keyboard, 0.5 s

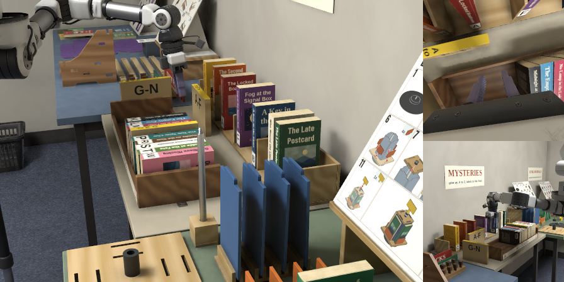R -105 484 1638, 14 99 -5, 26 -9 -96, 36. Base. Camera 630, -1 37 93, 100 2 0

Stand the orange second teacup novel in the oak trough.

> d19 r6 w55 i8 q1 l20
